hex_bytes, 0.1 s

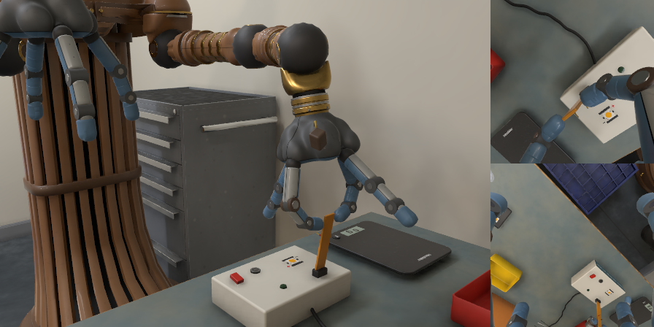R -261 93 632, 0 100 0, 78 0 63, 195, tips 0 -110 179, 109 0 179, 0 109 179, -109 0 179. L 132 281 692, 15 97 -18, -78 0 -63, 34, tips 0 27 163, 146 0 157, 0 -27 163, -145 0 159. Camera 428, 0 25 97, 100 1 0

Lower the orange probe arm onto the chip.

800800800800800800000800800800800800800800800800800800800800800800800800800D668007E0800800800800800827800800800800
